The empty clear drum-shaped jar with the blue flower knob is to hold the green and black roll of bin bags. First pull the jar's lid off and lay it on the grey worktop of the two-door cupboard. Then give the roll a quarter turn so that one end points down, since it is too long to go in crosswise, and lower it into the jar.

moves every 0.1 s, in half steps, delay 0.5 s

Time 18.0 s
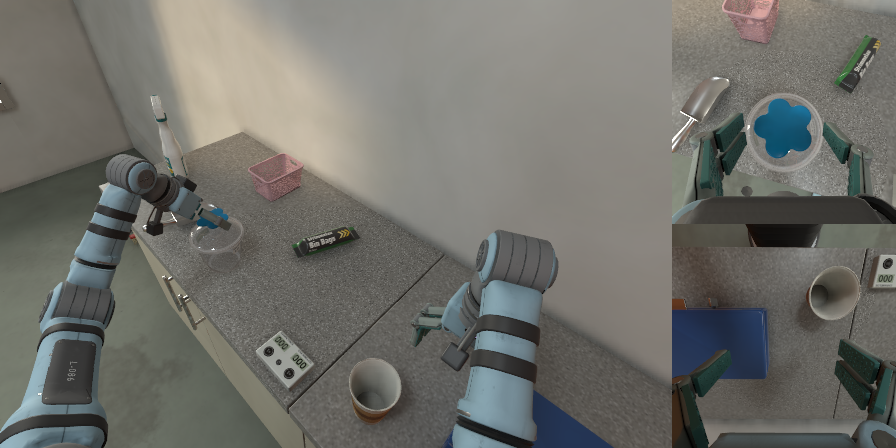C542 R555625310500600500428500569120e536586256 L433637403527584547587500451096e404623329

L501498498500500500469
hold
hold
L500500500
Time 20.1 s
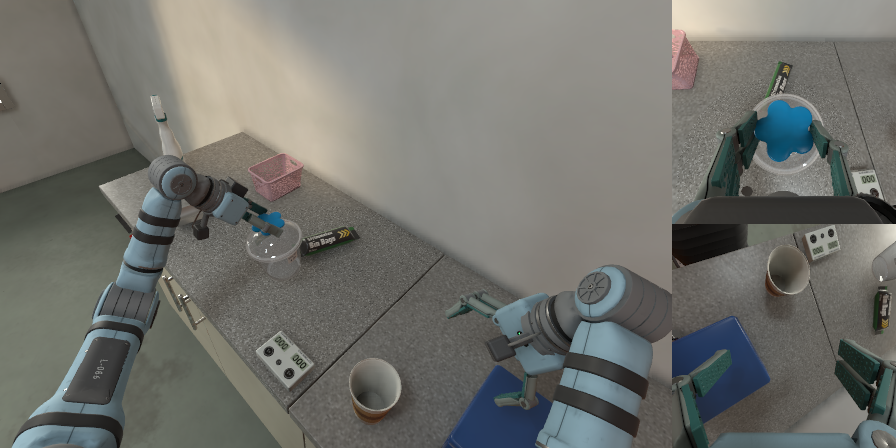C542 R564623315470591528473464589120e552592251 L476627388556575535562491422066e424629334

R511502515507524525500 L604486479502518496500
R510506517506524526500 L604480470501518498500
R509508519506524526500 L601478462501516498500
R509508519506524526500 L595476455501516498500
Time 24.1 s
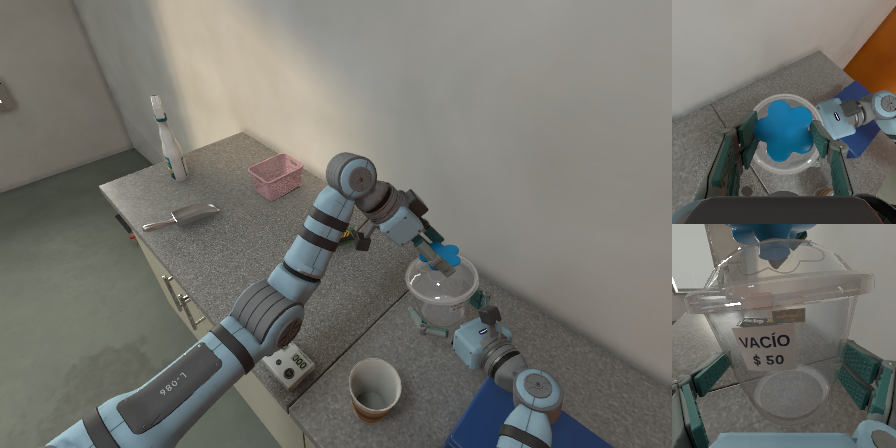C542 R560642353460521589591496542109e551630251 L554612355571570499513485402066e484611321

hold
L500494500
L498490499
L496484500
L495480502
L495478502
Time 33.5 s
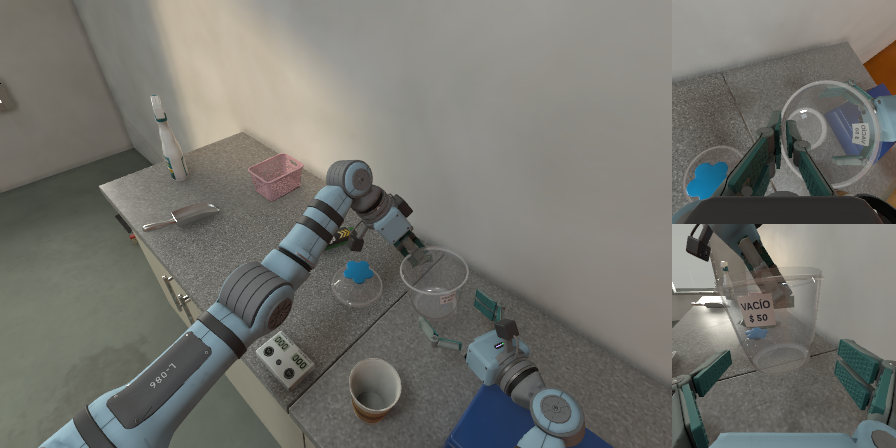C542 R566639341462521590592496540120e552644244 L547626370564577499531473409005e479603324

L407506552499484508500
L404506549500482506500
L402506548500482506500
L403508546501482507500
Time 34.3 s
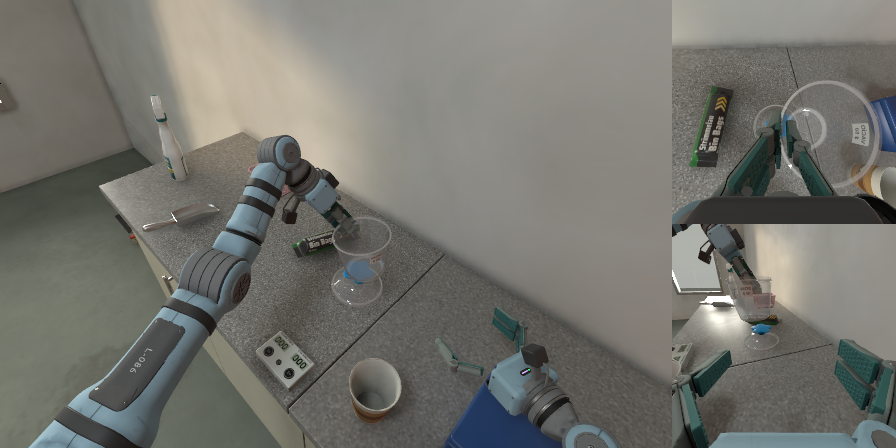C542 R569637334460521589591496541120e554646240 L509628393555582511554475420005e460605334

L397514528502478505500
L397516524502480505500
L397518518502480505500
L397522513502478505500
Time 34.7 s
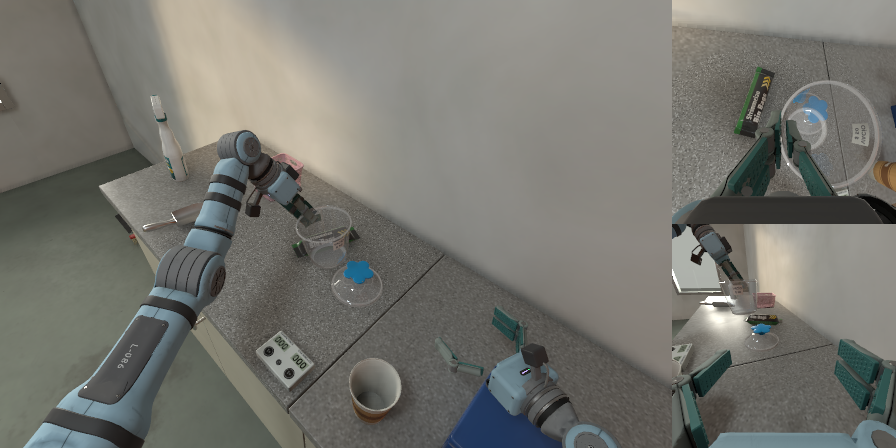C542 R569637334460521589591496542120e554646240 L487630402550584520566478428005e449608337

L395526508501478507500
L396530504500478506500
L400532499500478506500
L406534497499480508500
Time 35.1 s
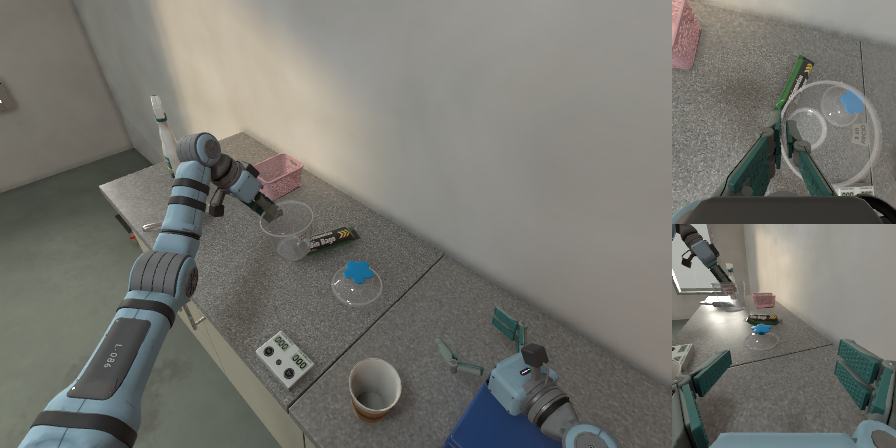C542 R569637334460521589591496542120e554646240 L464634407544585529577481439005e436614338

L415532495499482508500
L424528494500482506500
L436524493500484506500
L453524493498488506500
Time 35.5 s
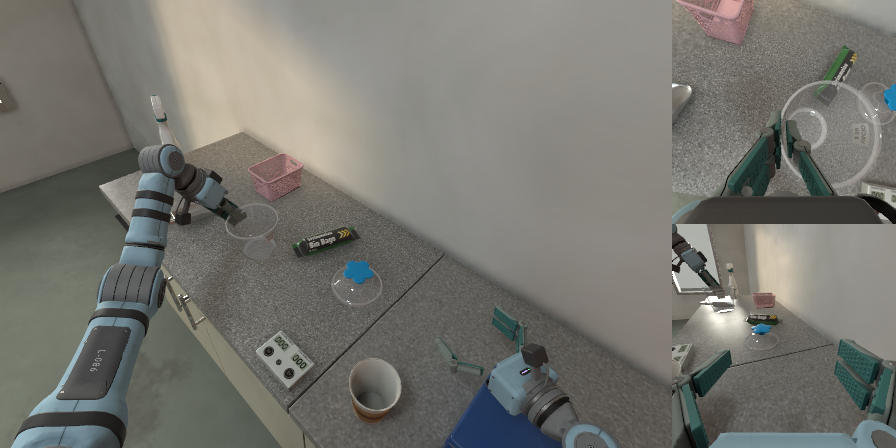C542 R569637334460521589591496542120e554646240 L441641408534587537587485453005e420621335

L469526496498492504500
L484524498
L494518498
L501510498
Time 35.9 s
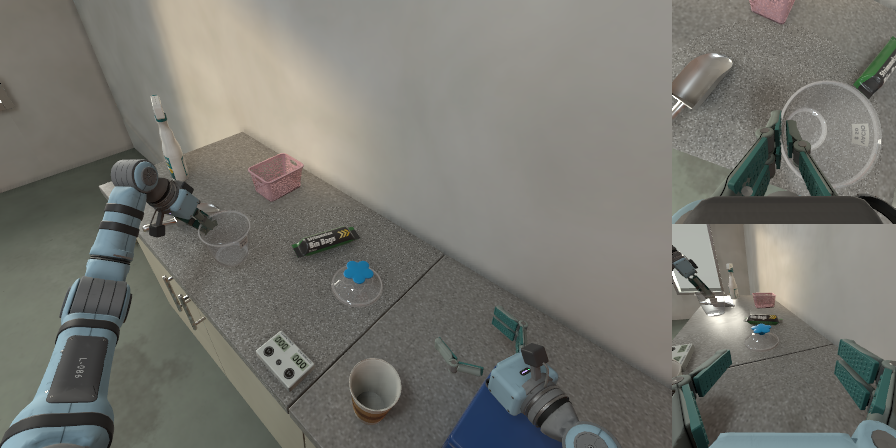C542 R568637334460521589591496542120e554646240 L425647408525588540593490465005e408623330

hold
hold
hold
L500500500500500500534
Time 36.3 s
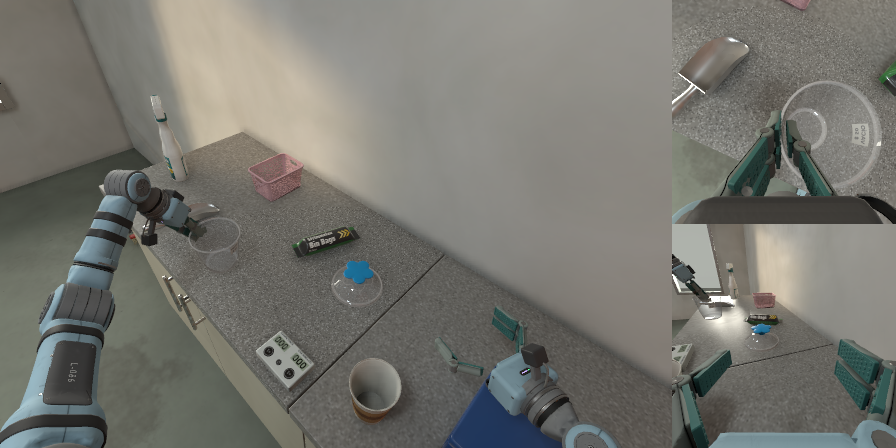C542 R568637334460521589591496542120e554646240 L420652407522589541595491469005e403624328

hold
hold
hold
hold
hold
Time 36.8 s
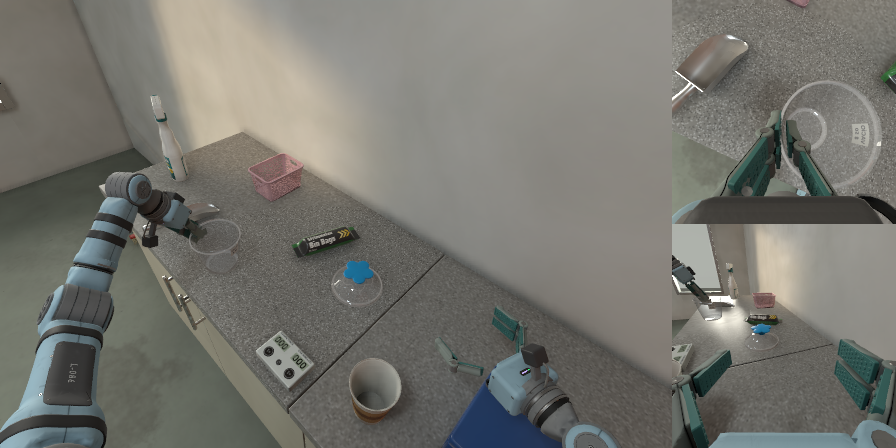C542 R568637334460521589591496542120e554646240 L420653407522589541595491469005e403624328

hold
hold
L495474491
L495446485502502501500
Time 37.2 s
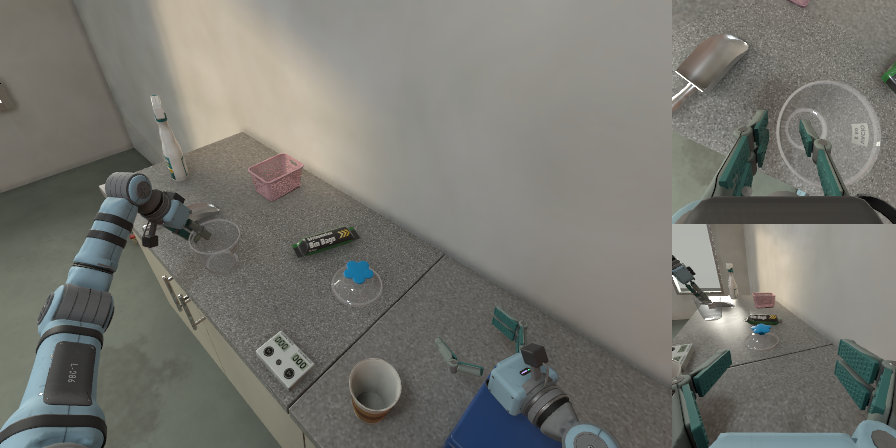C542 R568637334460521589591496542120e554646240 L420653407522589541595491469040e403624328

L514436486506510502500
L539440495509520504500
L563458509513528505500
L580478521516532509540
L590492523516532509540
L594500520515532506540
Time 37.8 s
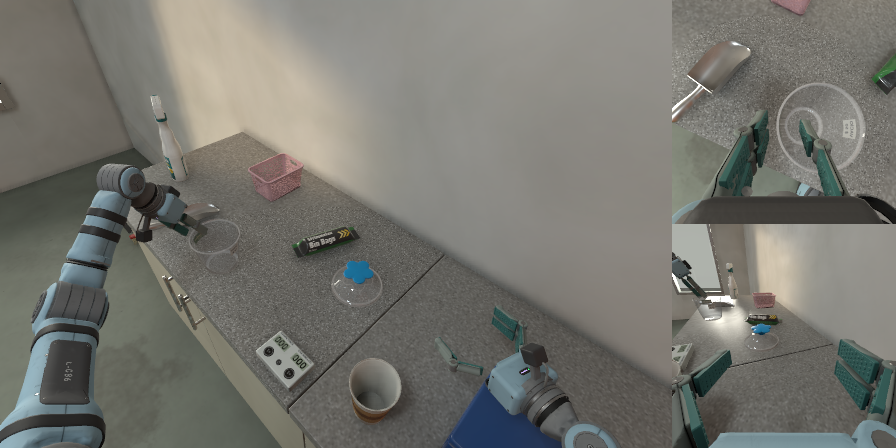C542 R568637334460521589591496542120e554646240 L421644405522588542594493466040e403622328

L597508517512532507540
L599518513512532507540
L598526509512530507540
L600534505510528508540
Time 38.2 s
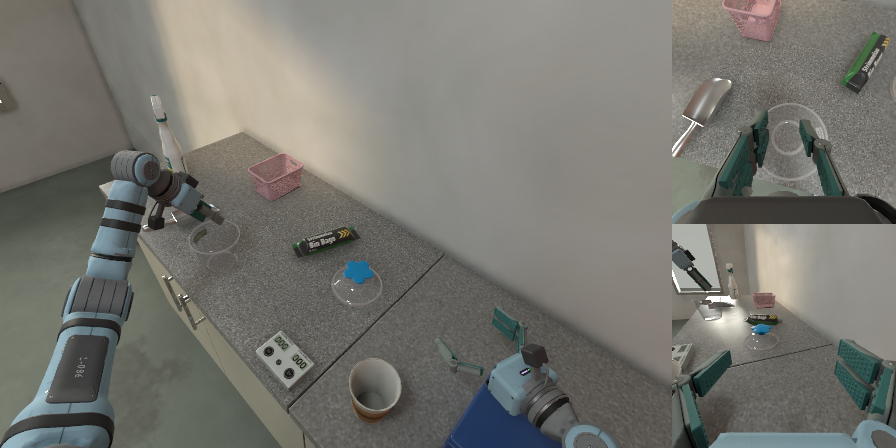C542 R569637334460521589591496541120e554646240 L437638408527585545584503445040e415623333

L595540501508526508534
L591544499508526508500
L588546496508524508500
L578542496508522508500
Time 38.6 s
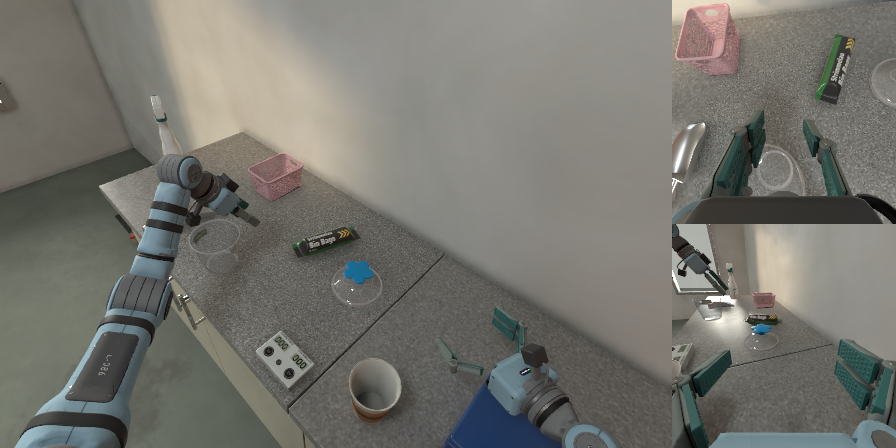C542 R568637334460521589591496541120e554646240 L459642411533583545567513427067e430626336

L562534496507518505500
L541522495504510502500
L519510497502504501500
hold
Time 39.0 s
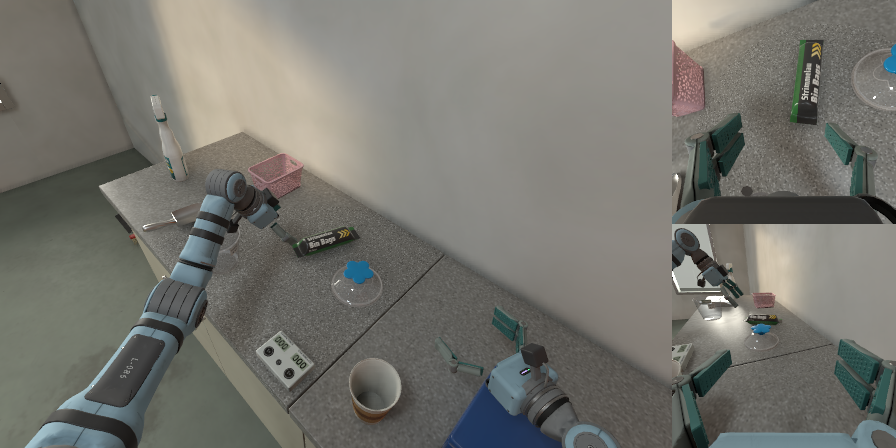C542 R569637334460521589591496541120e554646240 L479651411536583542551520416101e443629335

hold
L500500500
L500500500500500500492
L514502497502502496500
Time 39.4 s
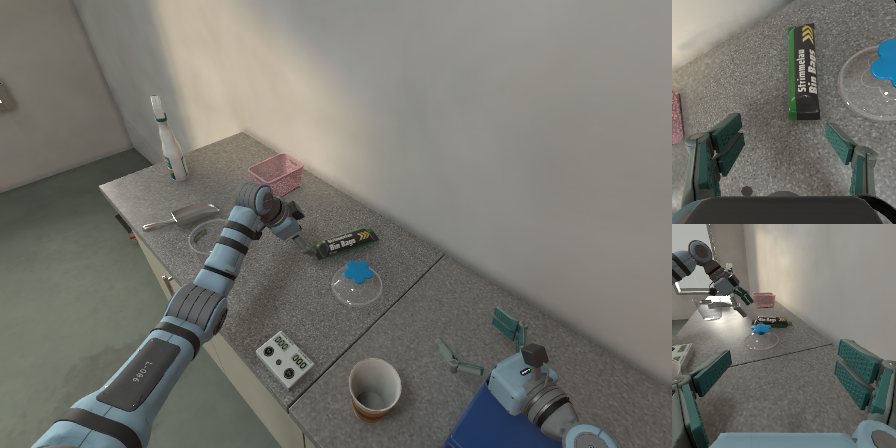C542 R569637334460521589591496541120e554646240 L489656411537583541542524413101e449631334

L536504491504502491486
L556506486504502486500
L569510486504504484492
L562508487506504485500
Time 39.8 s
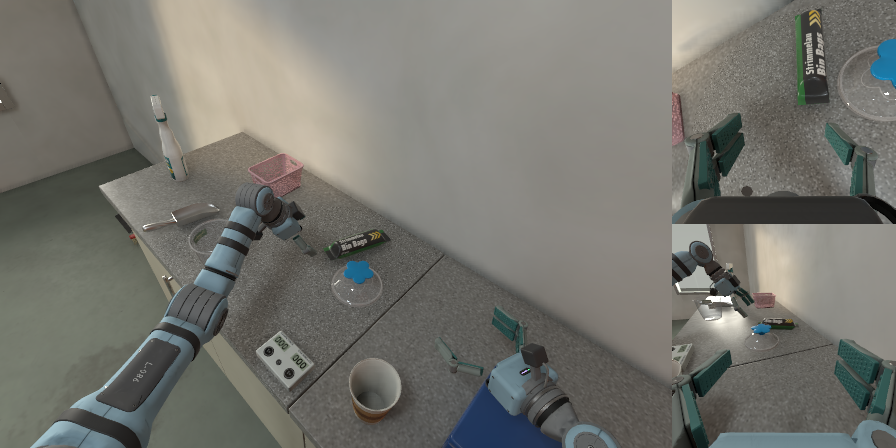C542 R569637334460521589591496541120e554646240 L489656411537583541542524413100e449631334

L543506490505504489500
L524502495501502492500
L507500499
hold
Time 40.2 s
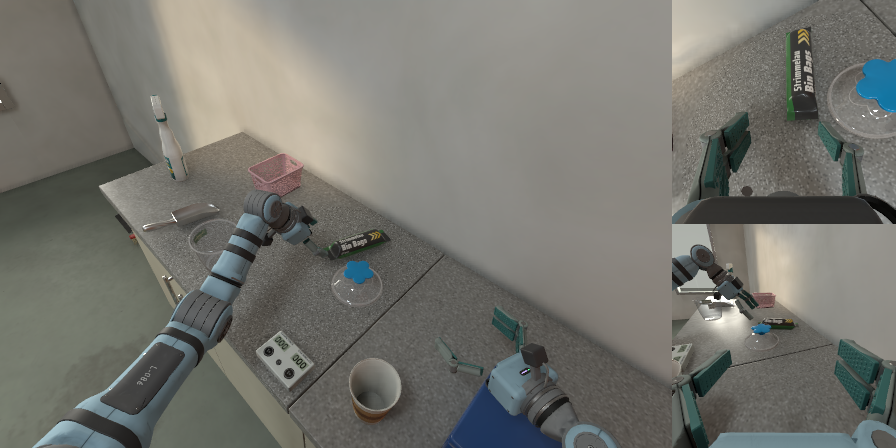C542 R568637334460521589591496541120e554646240 L500658408545578543542523412079e452634332

hold
L514510508503500499488
L527524518506500496482
L530536521
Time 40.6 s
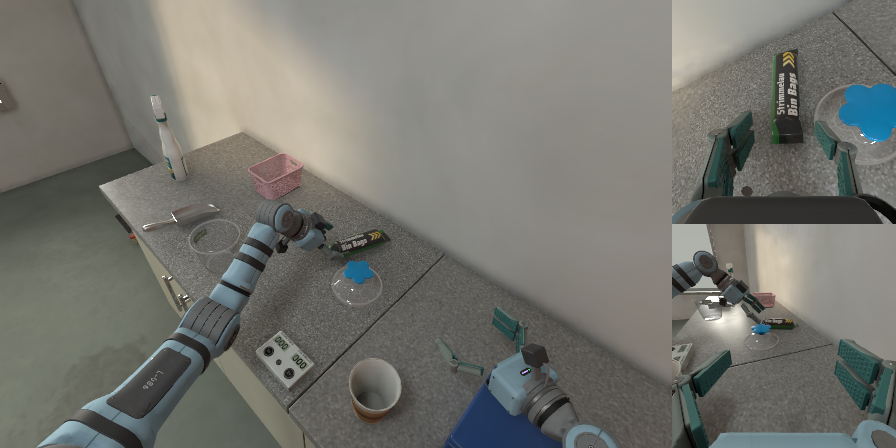C542 R569637334460521589591496542120e554646240 L506659407550575543543522412078e454637331

L524540521503498499500
L516532518503498499500
L508524512
L504516506
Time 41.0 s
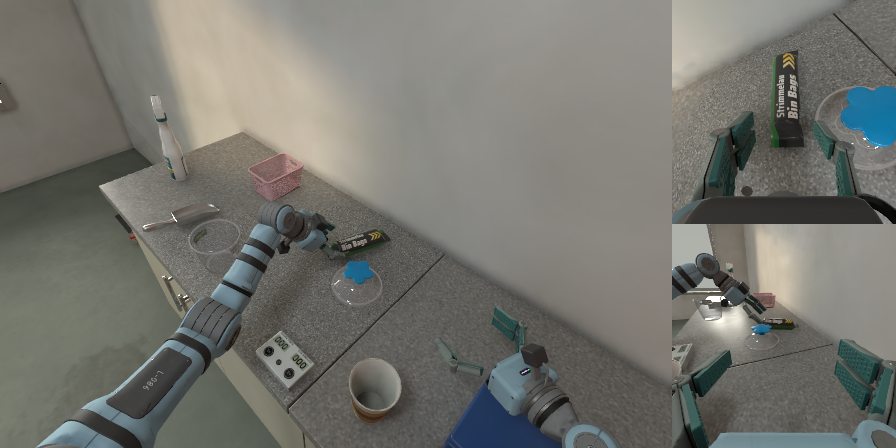C542 R568637334460521589591496541120e554646240 L509661409552573544543523413061e456636331

L503508503
hold
hold
L500500500
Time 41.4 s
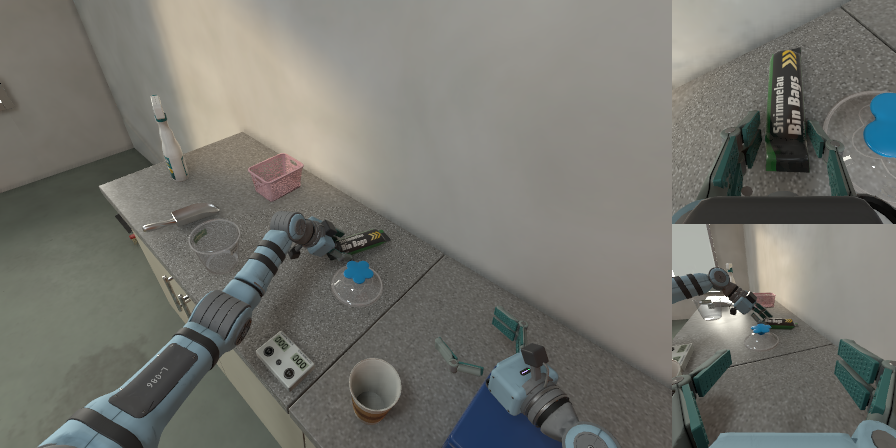C542 R569637334460521589591496541120e554646240 L513669413552572545543523413060e460630331

L500500500500500500473
hold
hold
hold
hold
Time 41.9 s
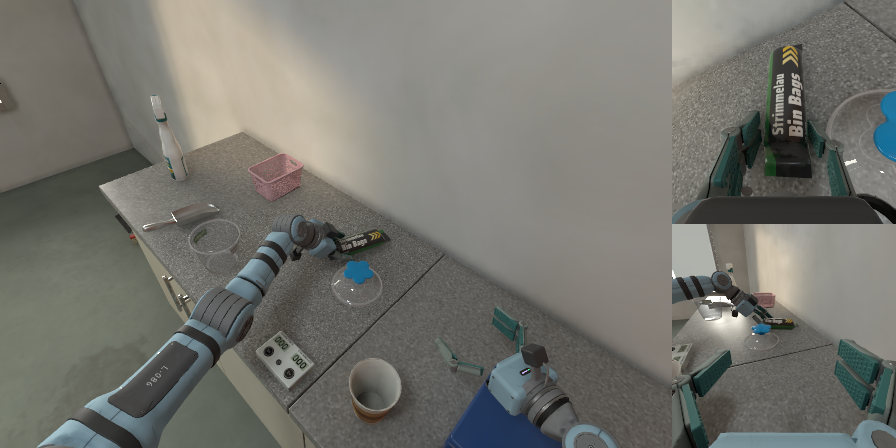C542 R569637334460521589591496541120e554646240 L513670413552572546543524413060e461629331

hold
L484500496500488500500
L470498489500476500500
L459498485500470500500
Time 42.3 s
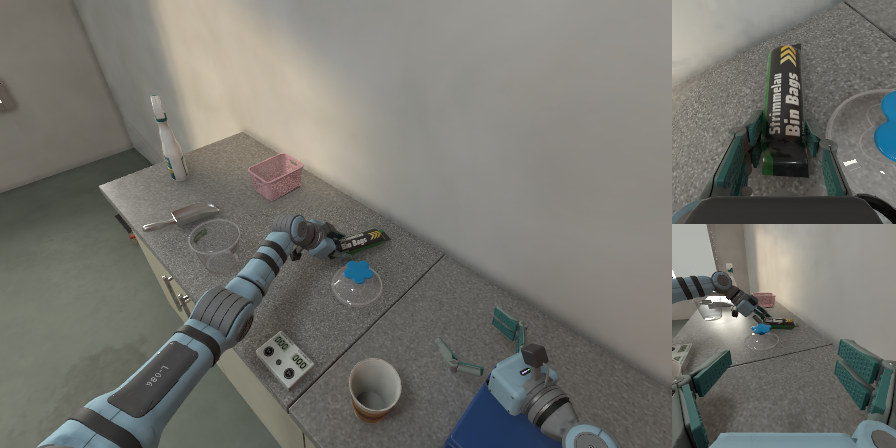C542 R569637334460521589591496541120e554646240 L513670413552572546543524413049e461629331

L455498483501466498500
L455500483501466498500
L458500487500468500500
L465500490500474500500
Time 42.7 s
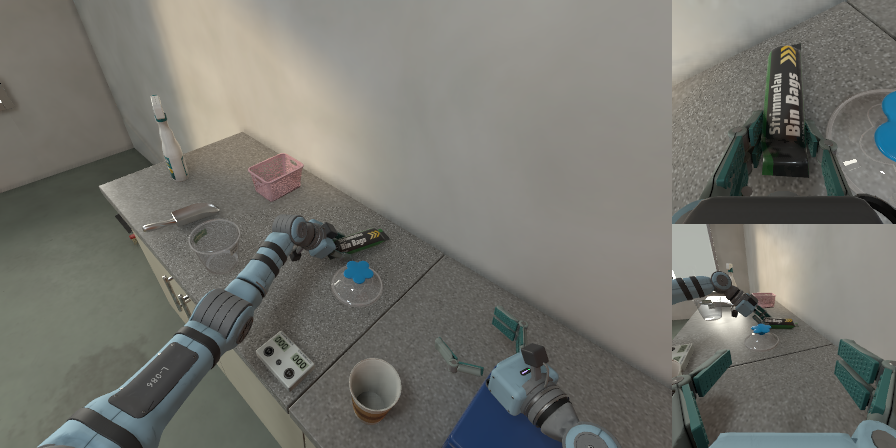C542 R569637334460521589591496542120e554646240 L511670413548572549549524416049e458638329

L477498493500482500512
L488498497500492500500
hold
hold
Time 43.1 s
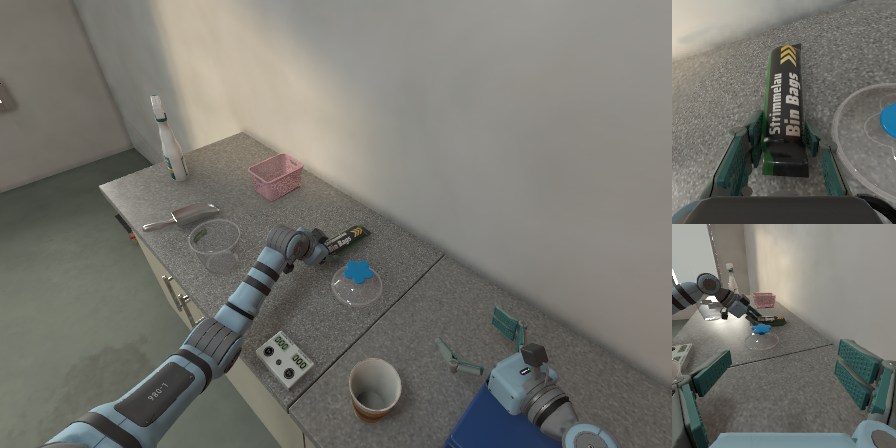C542 R568637334460521589591496542120e554646240 L501670409535572560569524432049e453649325

L500500500497500501500
L504502506484498502500
L509504510471496503500
L508504512468494504500
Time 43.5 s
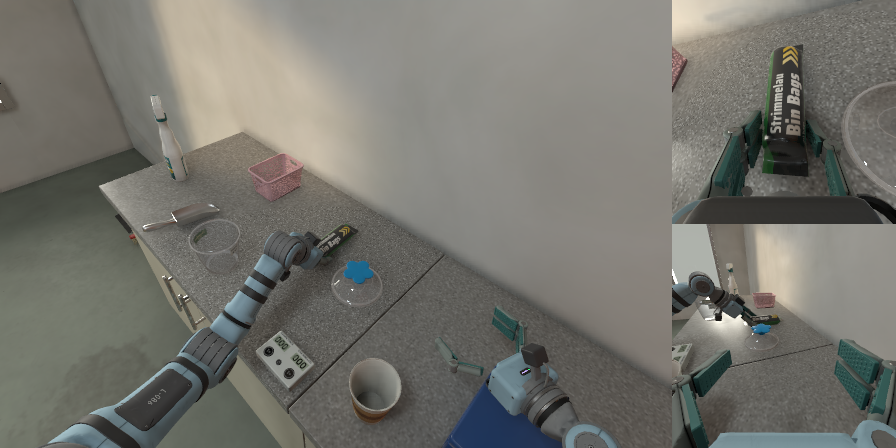C542 R569637334460521589591496542120e554646240 L497670408528572564576524440061e452651324

L507504509471494503500
L506502502482498501500
hold
hold
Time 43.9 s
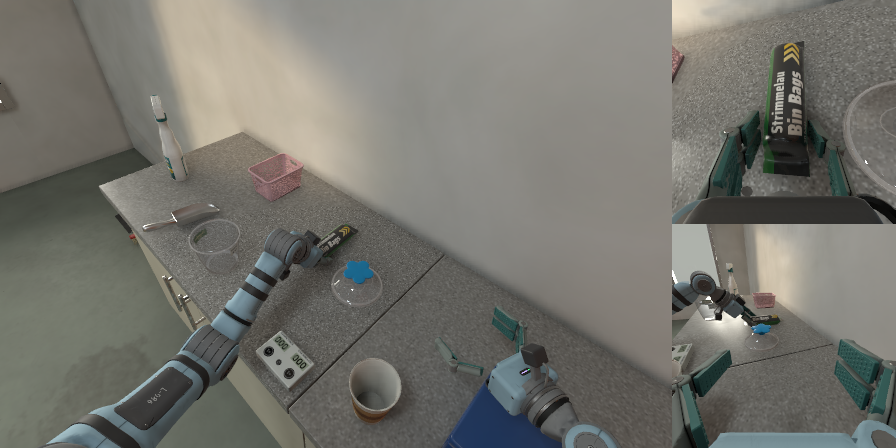C542 R568637334460521589591496541120e554646240 L498671409527577558576520439061e456643327

L498500499500500500472
hold
L500498500
hold
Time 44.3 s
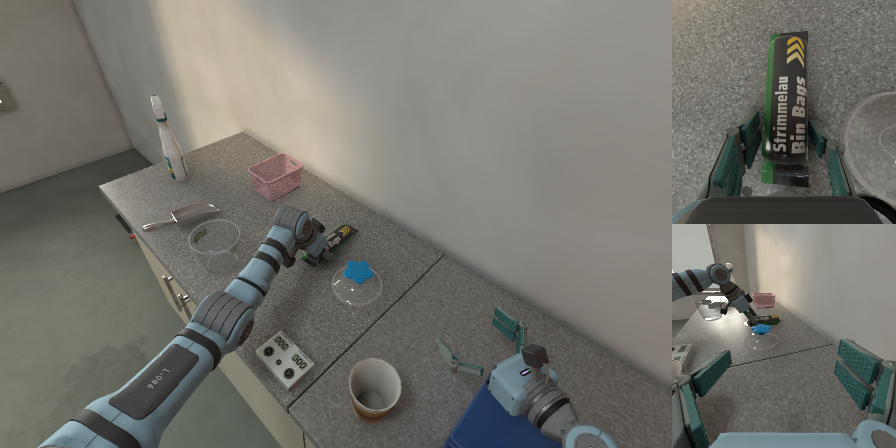C542 R569637334460521589591496541120e554647240 L499671411524586544578510438061e461630331

hold
hold
hold
hold
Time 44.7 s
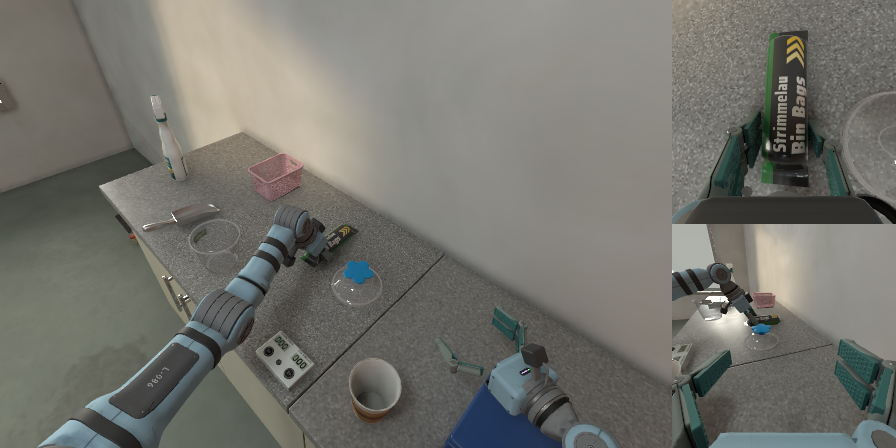C542 R569637334460521589591496542120e554646240 L499671411524586544578510438049e461630331

L501484498
L499468497501500503500
L484456502506502507500
L465448505511504511500
L446444505516506518500
L428442507520506524500
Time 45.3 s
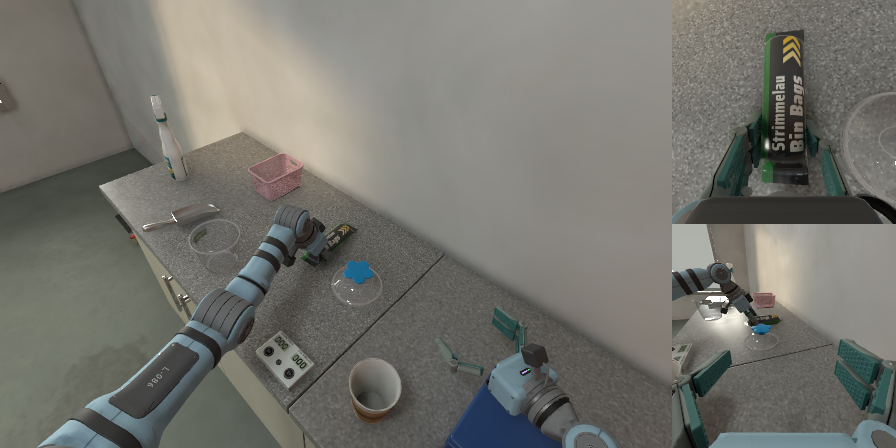C542 R569637334460521589591496541120e554646240 L499671411524587544578510438048e461630331

L422444504520506524500
L421444502520506526500
L420444499521506526500
L421444497521506526500
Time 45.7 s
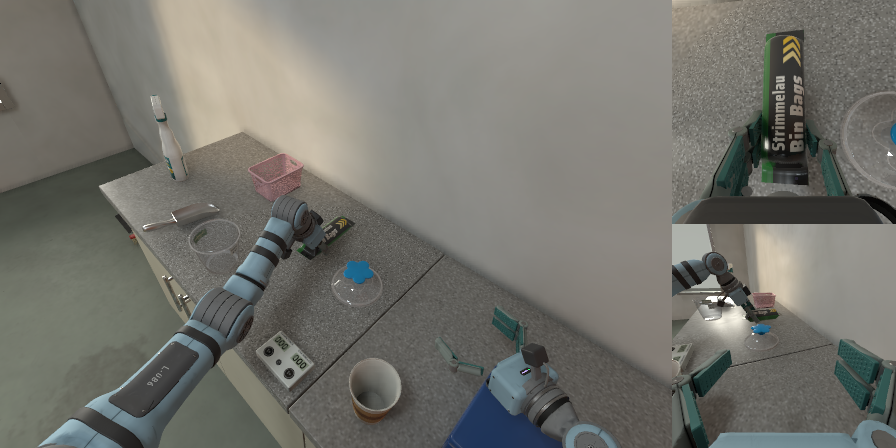C542 R569637334460521589591496542120e554646240 L494661411519585548575519437048e458632331

L420442495521506528500
L419440492521506528500
L422440489519506527500
L421438486521504528500
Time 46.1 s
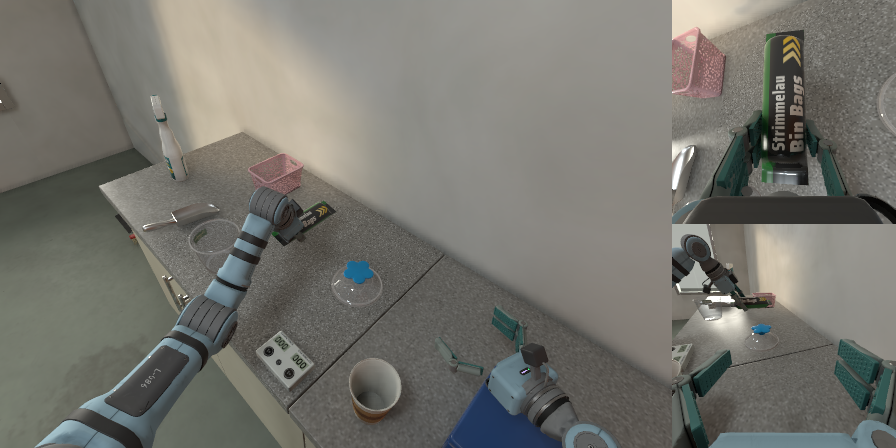C542 R568637334460521589591496542120e554646240 L477649412507579561566542438048e449637332

L426438486519504527500
L426436484518504529500
L426432480518504529500
L432432476518502529500
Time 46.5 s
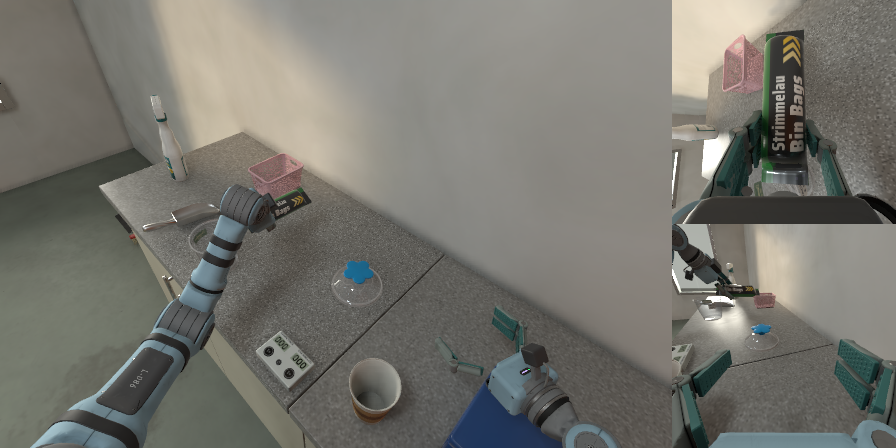C542 R569637334460521589591496542120e554646240 L460637410495568573552564443048e437639332

L445442477513500525500
L460458481508502523500
L478474491500510530500
L493488497492520544500
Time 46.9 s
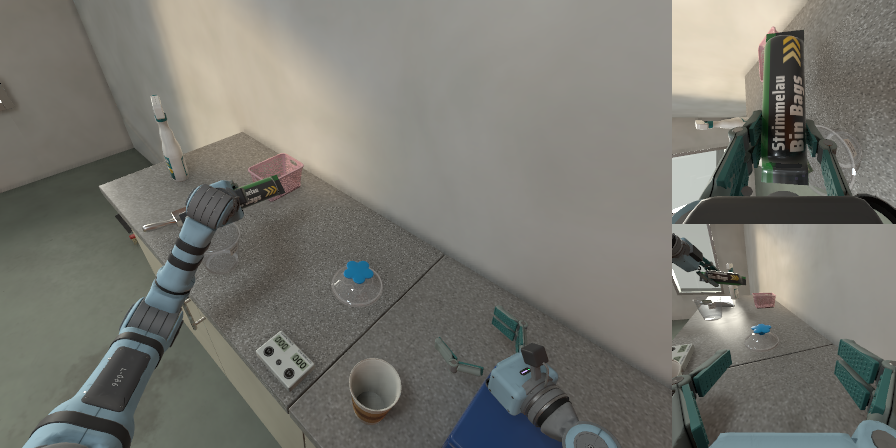C542 R569637334460521589591496542120e554646240 L444624407485555582534581452048e422636331

L500496500486530559500
L500498500485534567500
L501496498486536570500
L501496498485538572500
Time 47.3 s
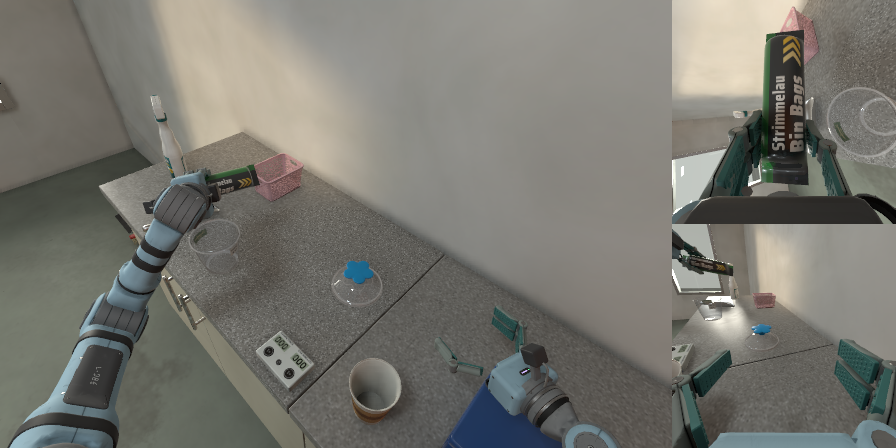C542 R568637334460521589591496542120e554646240 L433613402478545587516589458048e413632330

L501498498482538573500
L501498498482536573500
L501496498483536571500
L501496498484536569500
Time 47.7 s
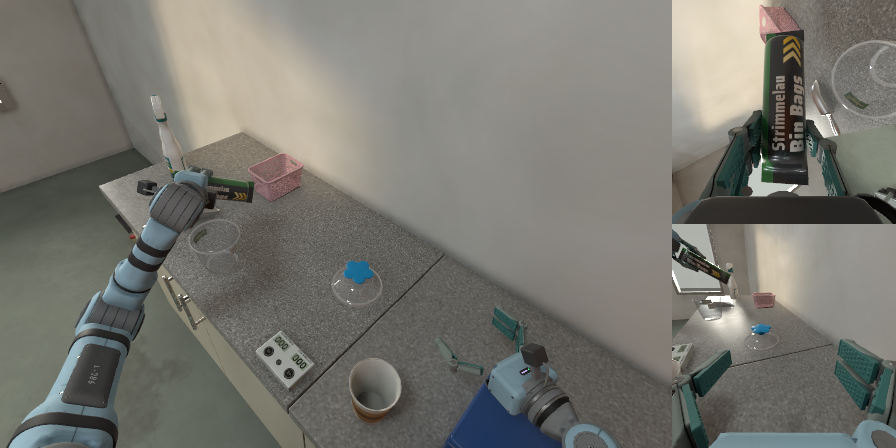C542 R569637334460521589591496542120e554646240 L433613403477545587464579450048e413632330

L500498500487530553500
L500498500492520536500
L501498498497508518500
hold
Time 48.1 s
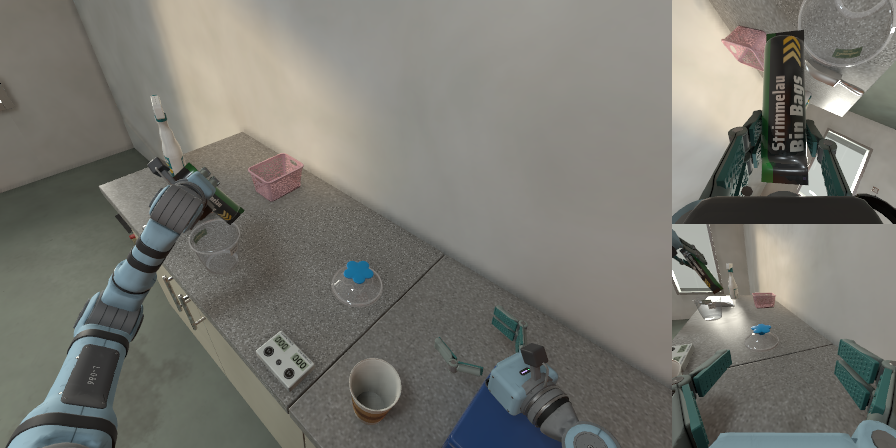C542 R568637334460521589591496541120e554646240 L433613402477544587417537459048e413632330

L501498498500500500500
hold
hold
L499498497500500500500
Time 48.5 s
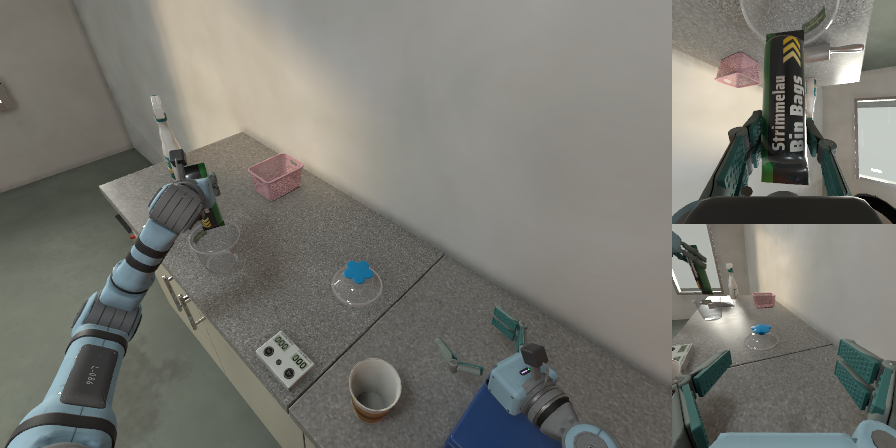C542 R568637334460521589591496542120e554646240 L433613403478544587403501475048e412632330

hold
L501508498
L502526496502500501500
L500544494503500503500
L501564492503500503500
L502570490504500502500
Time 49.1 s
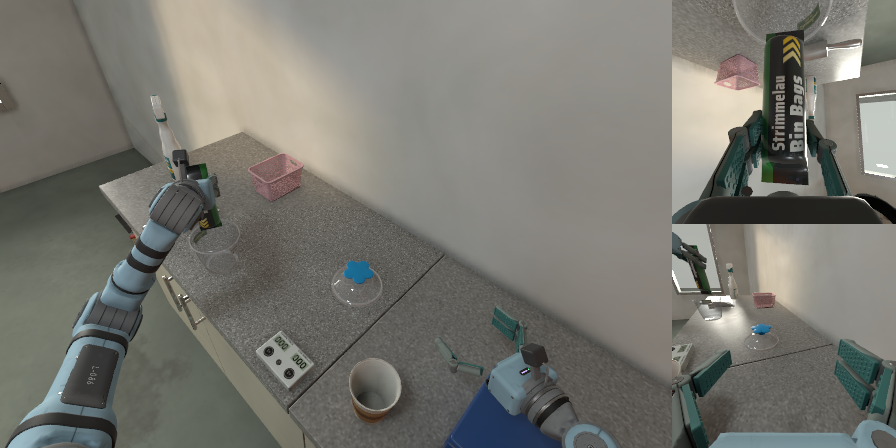C542 R568637334460521589591496542120e554646240 L433613402478544587403500475048e412632330

L504566486502500501500
L504556484500502500500
L506550485502502501500
L506542485
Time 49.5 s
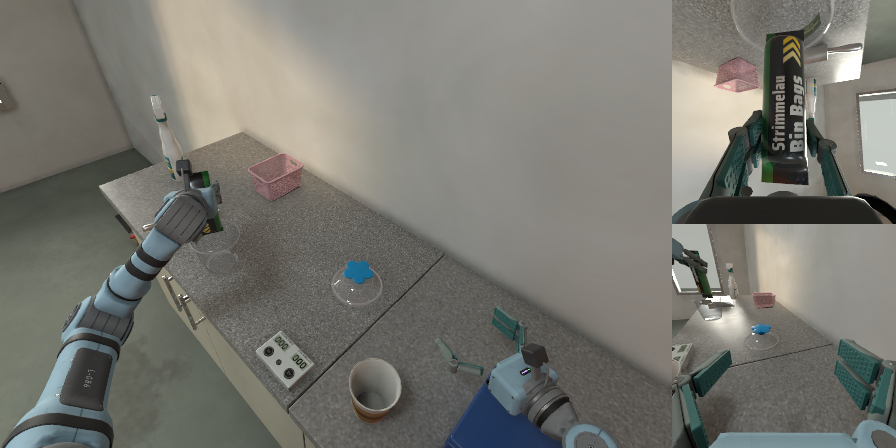C542 R569637334460521589591496542120e554646240 L433620402477541588403499475048e404634326

L504534486500500500500
L502526490
L500518494
L502510496500500500500
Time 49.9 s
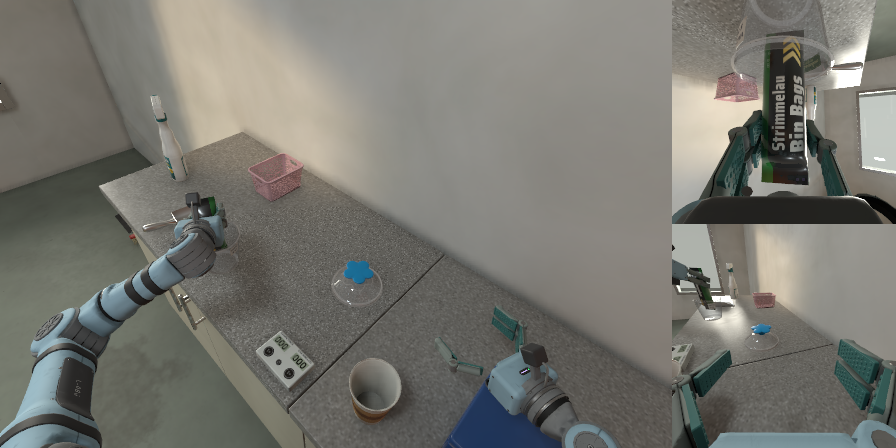C542 R568637334460521589591496542120e554646240 L434635399477538590403499476048e398635321

L502504496
hold
hold
hold
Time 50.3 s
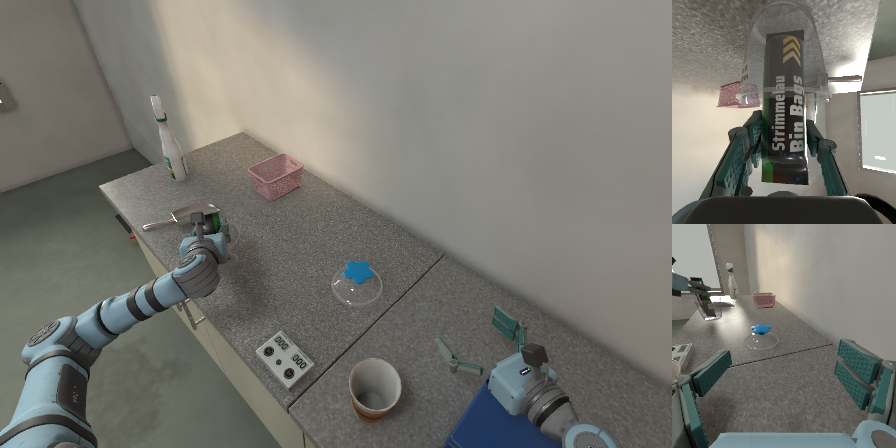C542 R568637334460521589591496542120e554646240 L435642397477537590403499476048e396638319

L499504502498498499517
hold
hold
L500500500
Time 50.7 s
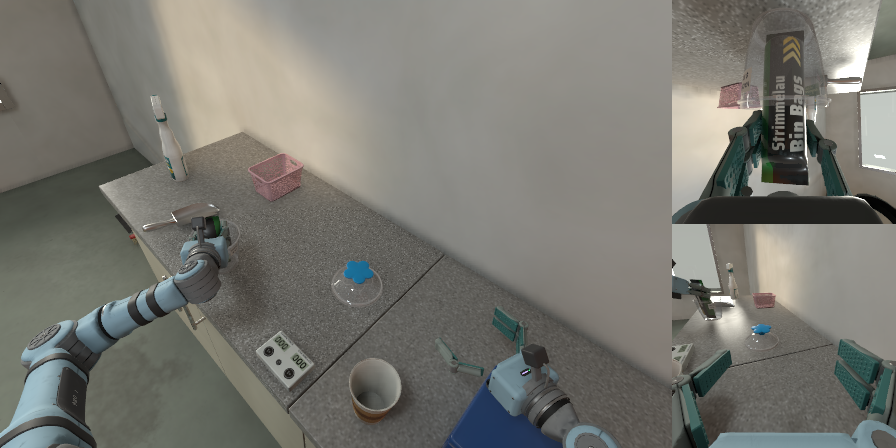C542 R569637334460521589591496542120e554646240 L435643396477536590403499476048e396639319

hold
hold
L503494488
L509488469
L512480451
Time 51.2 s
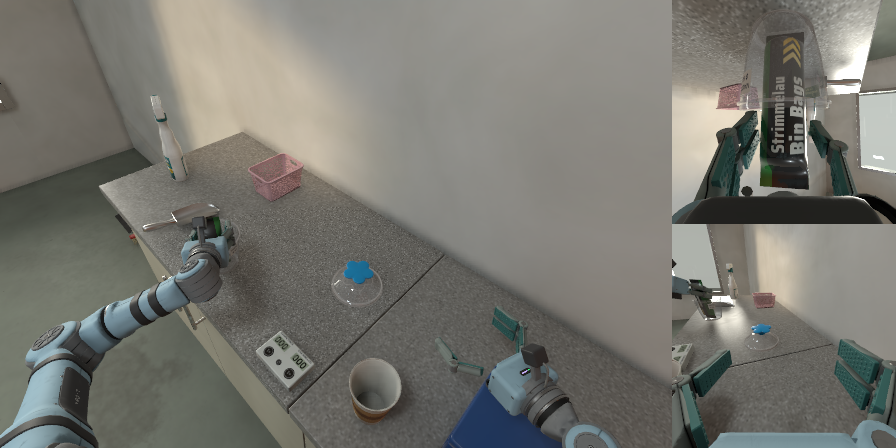C542 R568637334460521589591496541120e554646240 L435643397476537590403499475066e397640319

L515474439
L513476443500500500540
L508482460499500502540
L505490478499498502540
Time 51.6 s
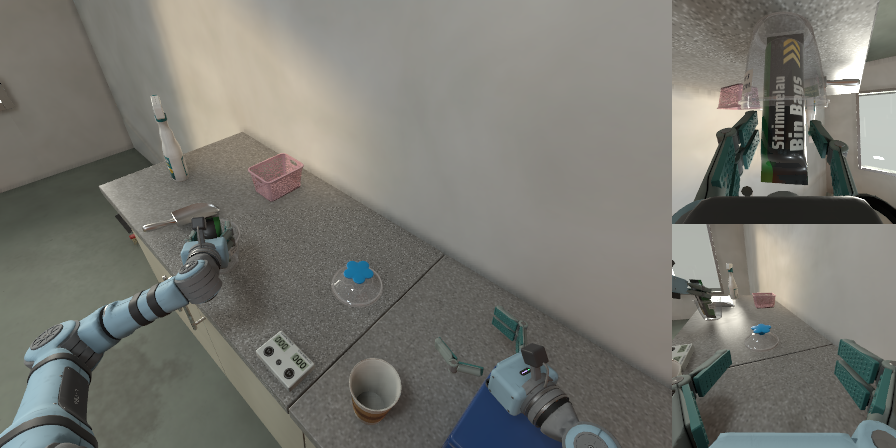C542 R568637334460521589591496542120e554646240 L436642394477537590403499475066e397639319

L500496494500498500540
L498500499500500500527
L498500499
hold
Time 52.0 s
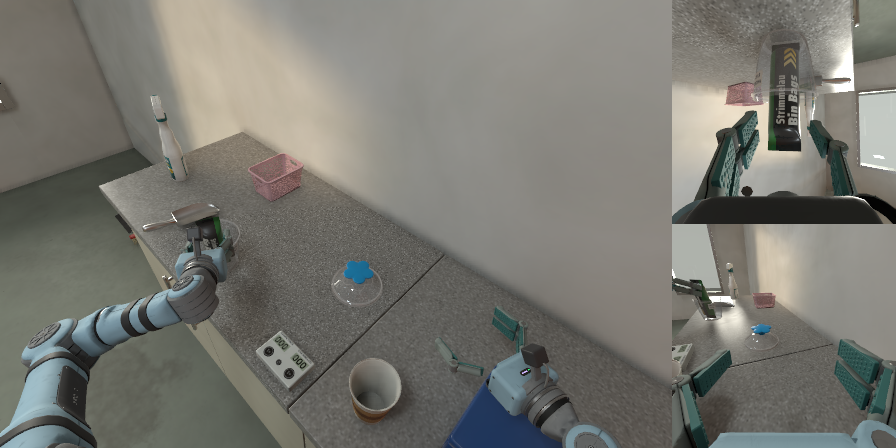C542 R569637334460521589591496542120e554646240 L439637382477536590403499476076e397638319

hold
hold
hold
hold
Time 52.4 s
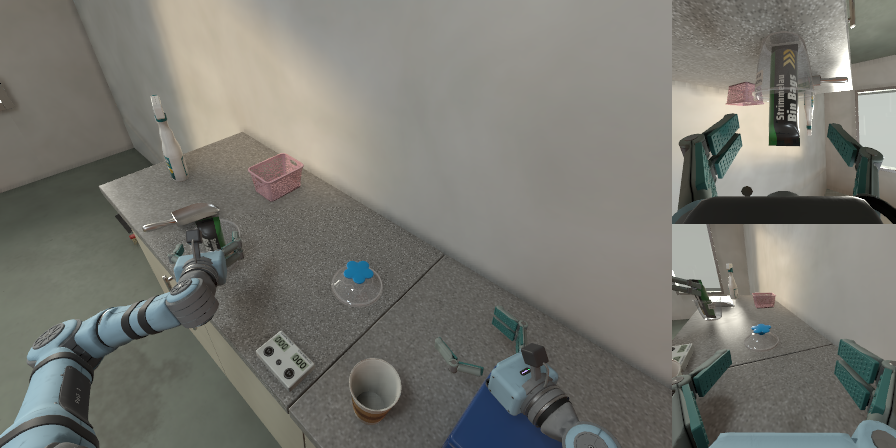C542 R568637334460521589591496542120e554646240 L439637381477537590403498476109e398639319

hold
hold
hold
hold
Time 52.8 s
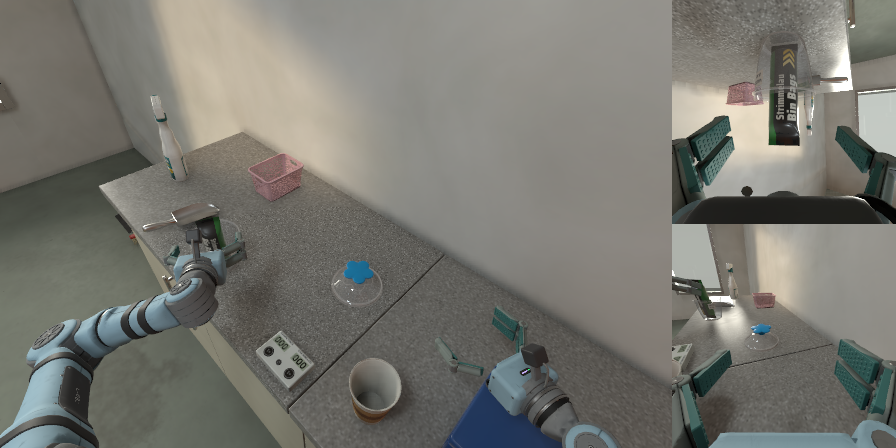C542 R569637334460521589591496542120e554646240 L439637381477537590403498476120e398639319

hold
hold
hold
hold
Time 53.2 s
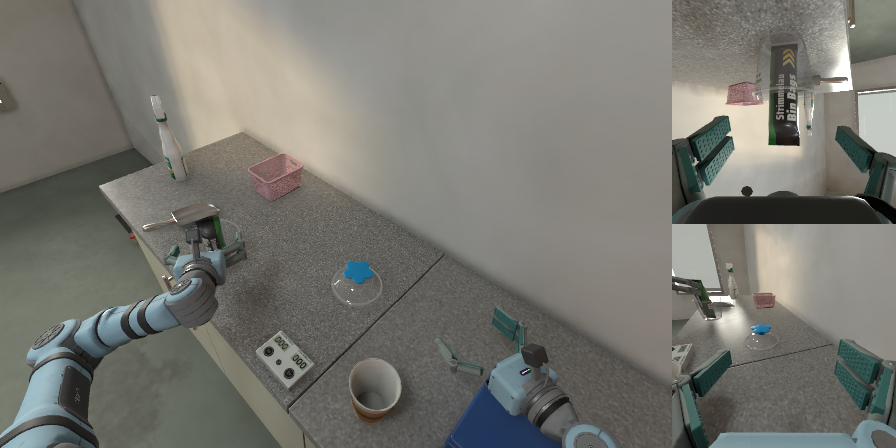C542 R569637334460521589591496542120e554646240 L439637381477537590403498476120e398639319

hold
